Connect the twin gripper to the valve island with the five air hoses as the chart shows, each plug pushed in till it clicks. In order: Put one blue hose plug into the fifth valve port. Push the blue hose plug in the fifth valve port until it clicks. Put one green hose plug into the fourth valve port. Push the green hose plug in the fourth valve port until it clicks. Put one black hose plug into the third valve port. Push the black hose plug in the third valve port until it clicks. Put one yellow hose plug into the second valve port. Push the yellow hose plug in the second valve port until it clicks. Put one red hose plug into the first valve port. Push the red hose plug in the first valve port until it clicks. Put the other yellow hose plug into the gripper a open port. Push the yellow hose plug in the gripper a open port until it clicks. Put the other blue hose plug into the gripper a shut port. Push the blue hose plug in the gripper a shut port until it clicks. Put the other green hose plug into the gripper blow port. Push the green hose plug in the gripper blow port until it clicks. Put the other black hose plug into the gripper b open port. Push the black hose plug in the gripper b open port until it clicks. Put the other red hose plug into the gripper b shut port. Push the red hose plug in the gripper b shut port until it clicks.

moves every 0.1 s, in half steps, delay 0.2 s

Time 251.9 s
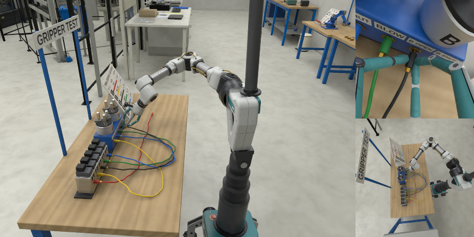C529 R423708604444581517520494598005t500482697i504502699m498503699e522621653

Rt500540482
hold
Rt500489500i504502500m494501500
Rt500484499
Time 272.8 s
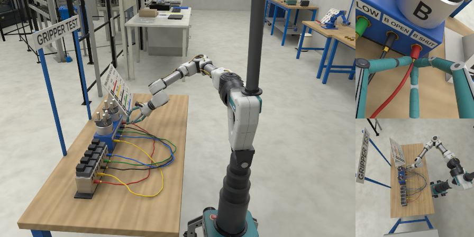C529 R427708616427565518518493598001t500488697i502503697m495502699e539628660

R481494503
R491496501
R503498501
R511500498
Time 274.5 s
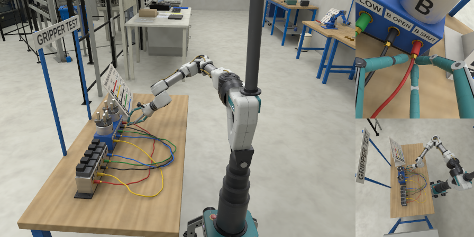C529 R429709616425564518518493598012t500480699i507504700m493504700e542629661

Rt500496500
hold
hold
hold
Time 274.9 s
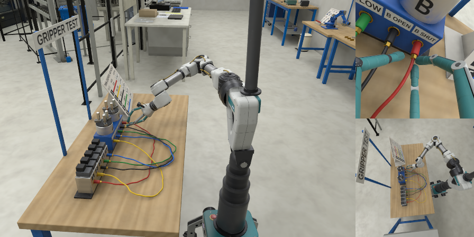C529 R429709616425564518518493598017t500472700i507504700m492504700e542628661

R506486498t500508500i511507500m490506500
R512472497t500502500i516509500m485509500
R524452496499498498500t500494500i518511500m482510500
R540438495498496494500t500486500i516509500m484509500
R560424496495494489500t500485500i514509500m485508500
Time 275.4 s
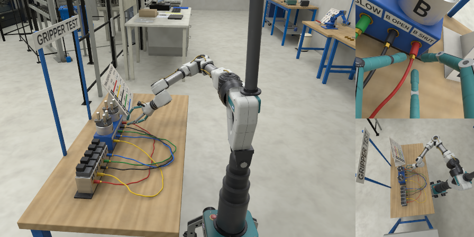C529 R430706616425564518518493598034t500475700i520511700m481511700e543628661

R576414495493492486500
R588410495491492482500
R589408493492490481500e599506508
R587412493492490481500i501500500e589510503
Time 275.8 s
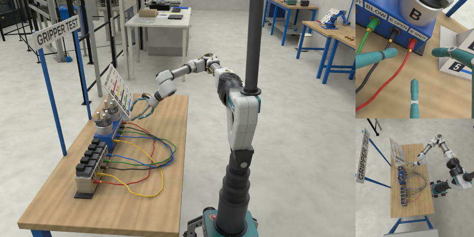C529 R440694615429569514514495599070t500458700i536521700m464520700e554627664

R577420492493492483500e575516501
R562436492494494487500
R546454493495494489500
R528474496
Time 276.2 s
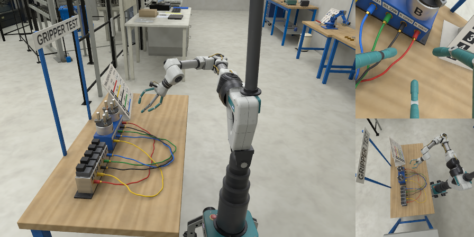C529 R454681614436576507509498600071t500458700i536521700m463521700e568628665

R512486497
hold
hold
hold
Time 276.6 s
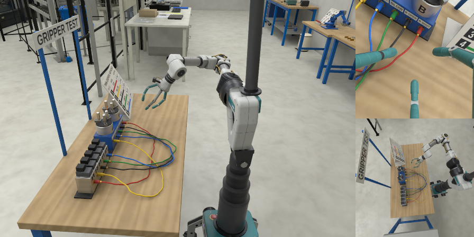C529 R459677613439579505507500600071t500458700i536521700m463521700e572629665

hold
hold
hold
hold
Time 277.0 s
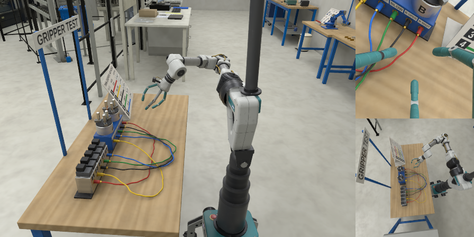C529 R459677613439579505507500600071t500458700i536521700m463521700e572629665

hold
hold
hold
hold
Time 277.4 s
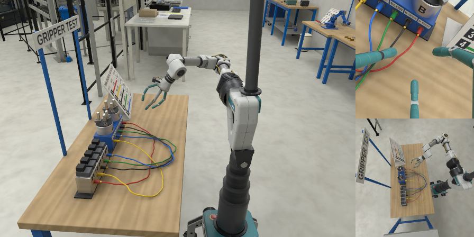C529 R459677613439579505507500600071t500458700i536521700m463521700e572629665

done
